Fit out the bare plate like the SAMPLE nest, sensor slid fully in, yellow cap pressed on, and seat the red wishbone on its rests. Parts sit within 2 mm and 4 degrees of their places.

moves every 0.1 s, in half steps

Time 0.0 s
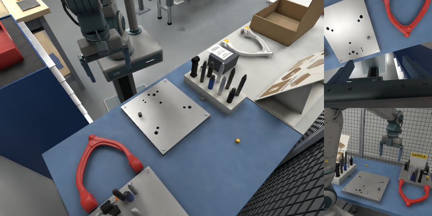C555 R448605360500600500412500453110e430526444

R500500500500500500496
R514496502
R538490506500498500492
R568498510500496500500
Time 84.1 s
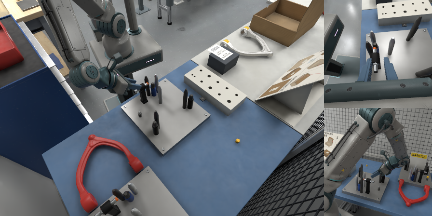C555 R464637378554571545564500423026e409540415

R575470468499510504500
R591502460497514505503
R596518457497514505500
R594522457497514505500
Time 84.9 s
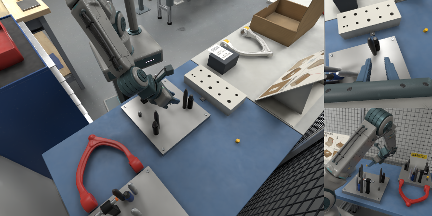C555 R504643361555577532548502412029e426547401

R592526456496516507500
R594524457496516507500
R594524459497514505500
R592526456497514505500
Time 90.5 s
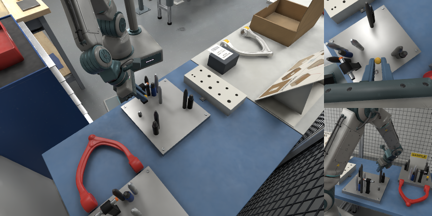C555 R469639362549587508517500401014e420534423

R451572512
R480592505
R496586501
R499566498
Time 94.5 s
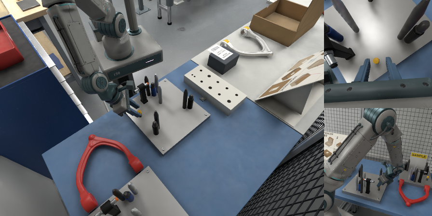C555 R462661361549587508517500401037e414542409

R500468463503522511504
R500484452507530514500
R500494444506532516503
R499502440506532516500
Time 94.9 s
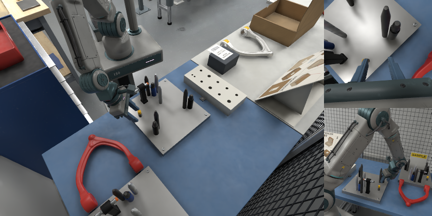C555 R461657352541591503497504400044e421541410

R499504440506534516503
R499504440506534518500
R500504438506534518503
R500504438506532516500
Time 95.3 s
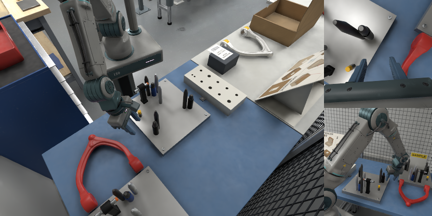C555 R461658338529596498472507404050e430544405

R498506439506532516503
R498506439506534518500
R499504440506534518503
R498504439506532516500
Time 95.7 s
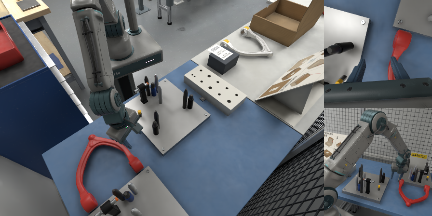C555 R461659327518598497451506413056e439551398

R498504439504532516503
R497506441504534518500
R498506444506532516500
R500518454505524512500
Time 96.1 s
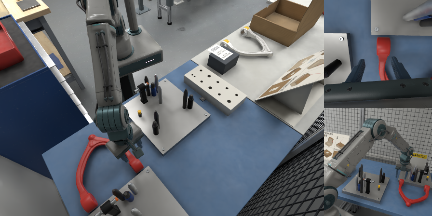C555 R461659312504600499429502430059e448561391

R498530470502516509500
R500524485501508504500
hold
hold
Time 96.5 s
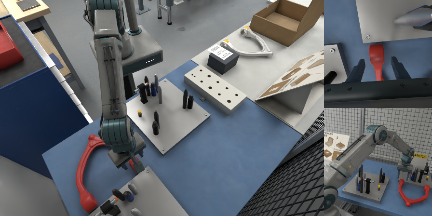C555 R461664308500600500423500436059e450568387

hold
hold
hold
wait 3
R502520501
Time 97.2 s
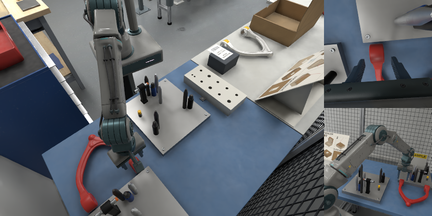C555 R461664308500600500424500436059e450567387

R504538499498500501500
R505550497
R502550499
R500548500
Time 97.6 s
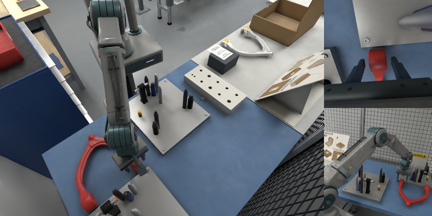C555 R461673308499600499424499435059e452572384

R500540500
R500522500
hold
hold
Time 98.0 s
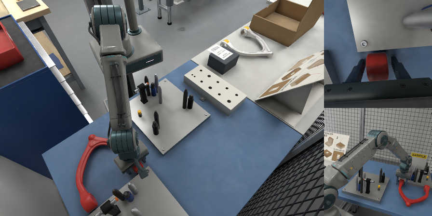C555 R461679308499600499424499436059e452574383

R500500500500500500460
R500500500500500500460
R500500500500500500461
hold
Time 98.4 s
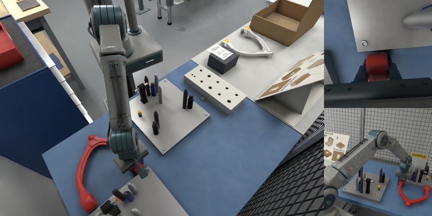C555 R461679308499600499424499435036e452575383

R500496500
R498474501
R497448505
R489420510
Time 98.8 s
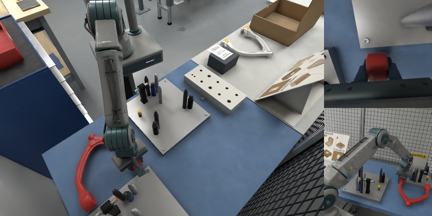C555 R461675308503600500424502436036e450572384

R483410516
R480408520
R477412525
R474416528493500502500
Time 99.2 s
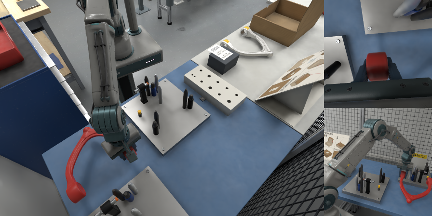C555 R457655313503600499423502436036e447560391

R473416532486500496500e485430562
R472422534479500492500
R473432532474500489500
R470442533473500486500
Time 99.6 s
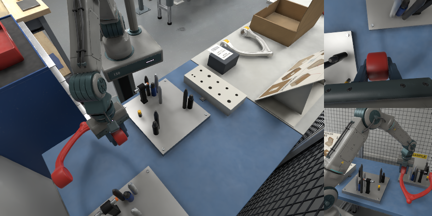C555 R453642319514598485424501436036e440545406

R467446537473500485500
R467448539471500484500
R467446539473500486500
R478428527483500495500
